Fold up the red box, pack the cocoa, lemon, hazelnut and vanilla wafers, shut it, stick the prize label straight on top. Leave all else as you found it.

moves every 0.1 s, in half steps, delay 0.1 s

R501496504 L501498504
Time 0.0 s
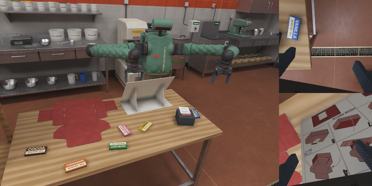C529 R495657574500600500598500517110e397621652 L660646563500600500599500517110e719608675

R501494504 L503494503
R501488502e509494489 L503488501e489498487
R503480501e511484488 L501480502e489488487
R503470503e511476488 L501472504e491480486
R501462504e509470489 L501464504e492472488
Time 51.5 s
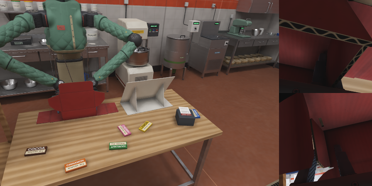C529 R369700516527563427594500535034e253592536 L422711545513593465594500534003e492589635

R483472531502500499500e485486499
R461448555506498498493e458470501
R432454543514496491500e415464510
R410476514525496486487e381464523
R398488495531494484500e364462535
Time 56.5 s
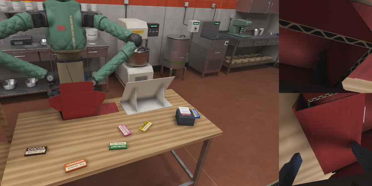C529 R368695528533591475592476533079e238585538 L423711545513593465594500535003e493589636

R511530507496500514500 L499506503
R499542503492500521492
R491548499490500528500e574510487
R484548495491500530481e570506488
R481536493493500519500e544508494
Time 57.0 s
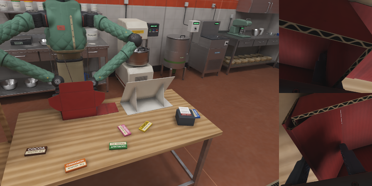C529 R368706528515594469594496533036e252588536 L423712545512593466594500535003e493589635

R477526495497500509500
R482512497
R492502501
R496498501500500500471
R498498501
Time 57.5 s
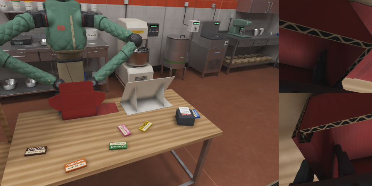C529 R366709528512594468594499533017e253589536 L422712545512593465594501534003e493589635

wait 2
R501500504
R501506504500500500497
R501514504
R501522502
R501530502500500500504
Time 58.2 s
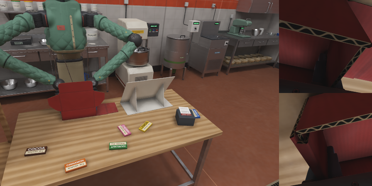C529 R365709527511594467594500533009e253589536 L422712545512593465594501534003e493589635

R501534502
R501536502
R501534502
hold
hold
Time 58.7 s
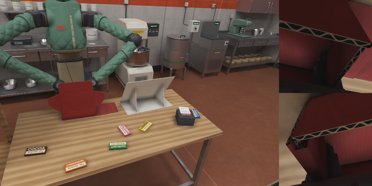C529 R365711528510595469594501533010e254590536 L422712545512593465594501534003e492589635

hold
hold
hold
hold
R502522499 L501500502
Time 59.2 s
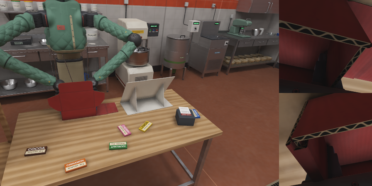C529 R365711528510595470594501533010e254590536 L422712545512593465594501534003e492589635

R502514499 L503498501497498499527
R502512499e509512501 L503496501
Re511510501
hold
L497492505
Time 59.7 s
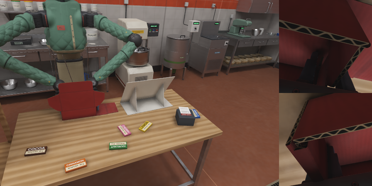C529 R365711528510595469594501533010e254590536 L423712545513593465594500535030e493589636

L494468514e501482496
L491440524
L492426528
L497430530499500503495e519464519
L512440532497500509500
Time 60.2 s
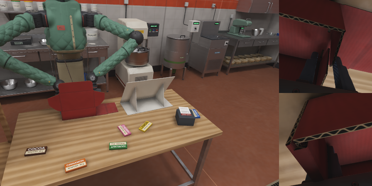C529 R365711528510595469594500533010e254590536 L421699550513593464594501535030e497581640

R497510499 L525452532495502518490
R482510491496500495500 L539470530493502523500
R462508481496500495500 L544482526491500526494
R448506475496498495500e456502508 L543492522491500526500e535502575
R444506476496498493500e454498508 L543494518489502525495e528498567
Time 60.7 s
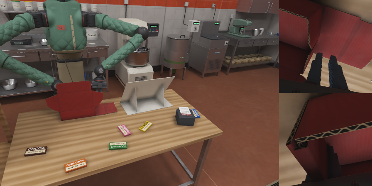C529 R361711525512595470595498532009e247589537 L430690557495591459592520534014e510578662

R444504476496498493500e455498510 L543496518489502525500
R446502475496498493500e456502512 L542498518491500526500
R448500475498500492500e456500512 L541502516491500526500
R448500477498500494500e457498512 L537510509491502524493
R450498476498498494500e462498512 L523528495492500520500
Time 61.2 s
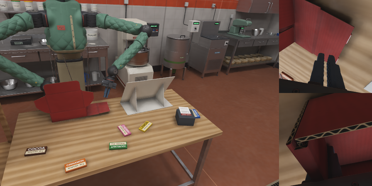C529 R347711519517594471594493533010e233586540 L442690561474583451584544530000e516576679

R455498479498498494500e464496512 L504544480494500514500
R465498484498500494500e477498507 L486554469
R478498490 L476554466
R488498495 L473552469500500500500
L476546472
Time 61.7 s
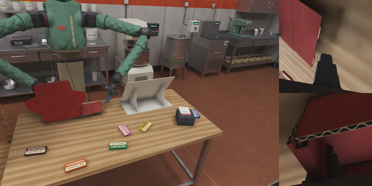C529 R338711515519594471594491533009e226584542 L442703554466579449580552528000e512585669

L481536479
L488522487
L492508496
hold
hold
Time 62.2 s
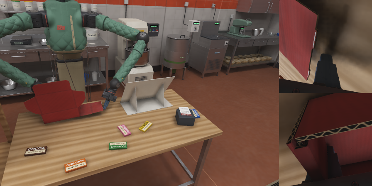C529 R338711515519594471594491533009e225584542 L438711550466579449580553528000e509590665

hold
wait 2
L494498502
hold
L495496504
hold
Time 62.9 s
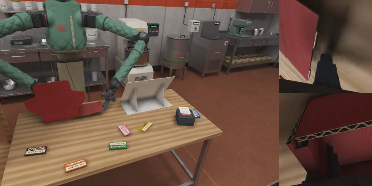C529 R338711515519594471594491533009e225584542 L438711549466579449580553528000e509590665

L497498503
hold
L489492499
L475480495501500496500
R500500500498500501500 L467464494504500492500e488492470
R500500500497500503500 L468450493505500490500e492474469
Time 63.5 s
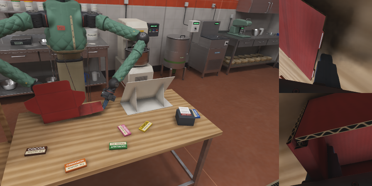C529 R338711515519594471594491533009e225584542 L436709549467579449581552528000e509591665

R505502503495500504500 L463438491505502488500e490468461
R506502504495500504500 L456434489508502485500
R505502503494500502500 L453432484509500482513
R505504503494498502500 L446436484508500480500
L442448483508500480539e469470428
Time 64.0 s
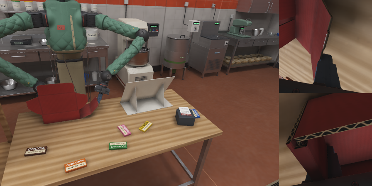C529 R338711515511595470595499533010e230583540 L426692545479587454587537531000e506581655

L436458478508502480500e458472415
R503502501495500497500 L431470476508502480540e450480409
L426488478509500482527e440494406
L428500477505500490532e445504419
L434512479501500502500
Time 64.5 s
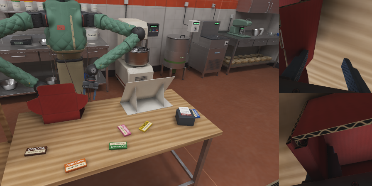C529 R338711515511595470594500534009e231583540 L408684539494592461592520533075e495576635

L445526484498500507509
R505502503 L454538487497500505500
L460540488497502505500
L465536490e467534469
L470528493499500498484e469520468
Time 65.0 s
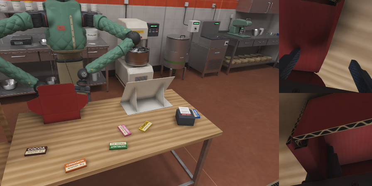C529 R338711515511595470594500534009e231583540 L395692535490591460591524532094e487586628

L473522496501500496500
L484524497503500491466
L494532500505500484500
L505540503507500477488
L513542506510500472500e449506451
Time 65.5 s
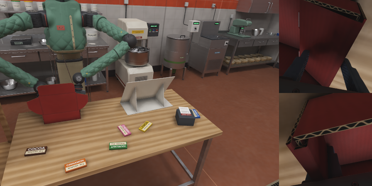C529 R338711515511595470594500534009e231583540 L390701533498593463593515533054e479589620

L518538509509500476482e459506463
L522532510504500486500e478514484
L522522510e490514495
L513510506e492510496
L510506505501500497470e492512496
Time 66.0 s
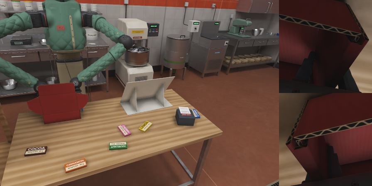C529 R338711515511595470594500534010e231583540 L394709534510594467594501533038e475590616

Le492512496
hold
hold
L505510503
L505518503
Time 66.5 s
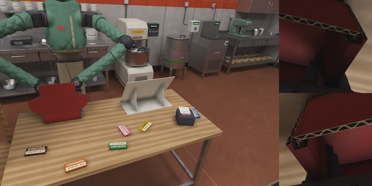C529 R339711515511595470594500534010e231584540 L395708535510594467594502533016e476590617

L501526502
L498530501
L498528501500500500497e484516490
L499532503e485522492
L498534501500502500497
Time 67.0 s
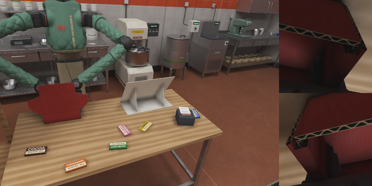C529 R339711515511595469594500534010e231584540 L395711535512594468594500534009e474591616

L498534501498502501497
hold
L497532499496502499497
L497530499496502499497
L497530499496502501497
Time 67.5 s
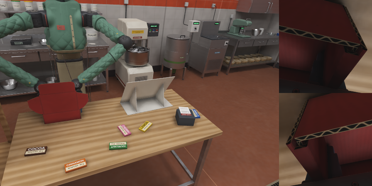C529 R339711515511595469594500534009e231584540 L395711535512595470594499534009e474591615

hold
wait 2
R497498499 L497518499
R497492499 L497504499
L497494499
R498492501496500499526 L500484500496500499526
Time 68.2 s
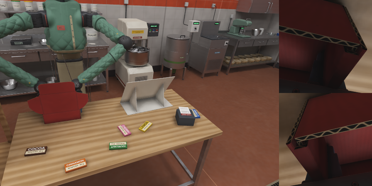C529 R338711515511594469594500534009e231584540 L395711535511595470594499534009e474591616

R499492504 L499484504
hold
hold
hold
hold
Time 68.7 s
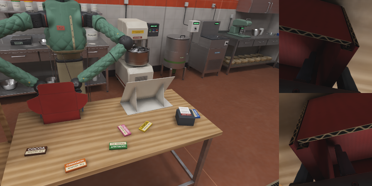C529 R338710515512594468594500534035e230583541 L395709535512594468594500534035e475591616

hold
L501498502
hold
hold
hold
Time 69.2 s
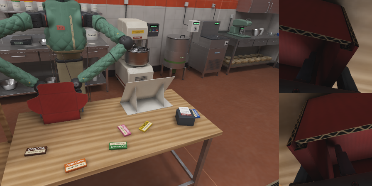C529 R338710515512594468594500534035e230583541 L395709535512594468594500534035e475591616

R503498503 L503498503
L505498503
hold
hold
hold
R494450521 L494446521e506470498
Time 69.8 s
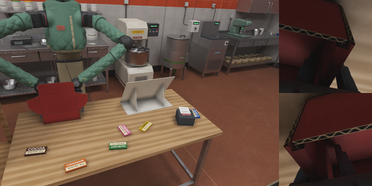C529 R339710515512594468594500534035e230584540 L395709535512594468594500534035e475591617

R491402537 L489396537e523438507
R497378543500502500500 L498374547e536428520
R512386544502506499504 L517386553500502500504e541432531
R551408534504510501500 L560412548503502501500e554444552
R588428526506516500508 L596438545505502503507e565452572
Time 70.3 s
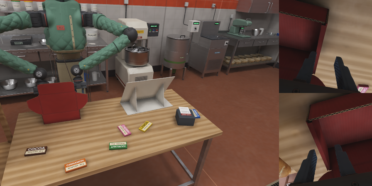C529 R339686524511594468595499531036e223572542 L397684545511594468594500533039e484576622

R610444522506518500500 L617456542507502502500e569460585
R613446518506520500505 L619458544507502502504e563460587
R610448522506520500500e611494473 L616456547506502500500e560462588
R606446523506520500503e608490478 L610452549504502501503e553466592
R604444523506518498500e612492483 L607452546504502501500e549468594
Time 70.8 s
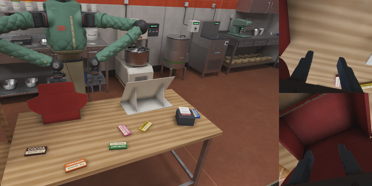C529 R368671528506596472599498513051e246568535 L427672556509596473595500531049e503563646

R606448523506518498505e611498487 L610458547507502502503e543474593
R608448522506520500500e613498493 L613458544506502500500e535474590
R607450520506520500504e613498498 L612458542504502501504e532482593
R607448518506520498500e611498500 L612456542504502501500e527484590
R607448520506518498504e609498507 L613456544506502500503e522488588
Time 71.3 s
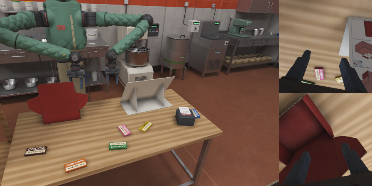C529 R398657534501597477600498495060e275564532 L458661568507597476596500529056e515554675

R603448520506518498500e608498509 L606456544506502500500e517492581
R603446520506520498504e611500513 L607456546506502500504e512494578
R605444521506520498500e614500520 L611452544504502501500e509496573
R605448521506518498504e614502527 L611456544506502500503e507502567
R605446519506518498500e612500529 L608454543506502500500e504498558
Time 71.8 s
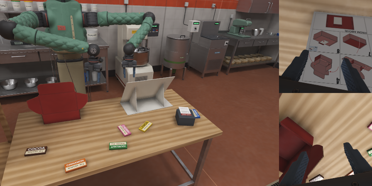C529 R431642540498599484597498475072e307560536 L492649580505598482596500526066e520552707

R605450519506520498504e617504536 L608456543506502500503e502500552
R605448519506520498500e616504541 L610456542504502501500e500504546
R603448521506518498503e616502549 L610456542504502501504e500504538
R592452519506516498500e608502549 L609454545506502500500e499504530
R574460516504514499500e593504548 L606454544506502500503e499502517
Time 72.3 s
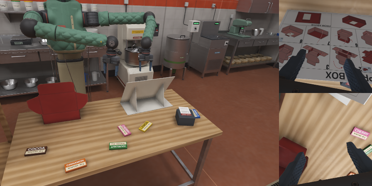C529 R457631544496599490591500460079e330559544 L520639591503599486597500524073e520552721

R549470509502510499500 L606456544504502501500e499500511
R530482507502506499500 L608454543504502501503
R509490503 L596458538504502501500
L582462533504502499500
R496496499 L559474525504500499500
